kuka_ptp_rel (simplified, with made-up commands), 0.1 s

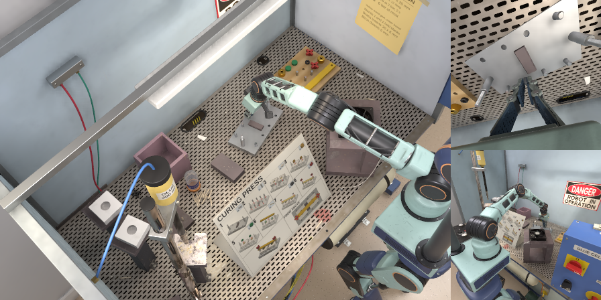R joints -18 69 -29 63 39 38 -18, 754 39 51, 31 0 -95, -1 100 0, 8. Torso joints 375. Base. Camera -116 819 1746, 42 -30 -86, -70 -71 -9

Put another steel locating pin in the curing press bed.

PTP_REL {A1 0.01, A2 -0.06, A3 0.04, A4 0.08, A5 0.00, A6 -0.04, A7 -0.05}
GRIP(22.6)
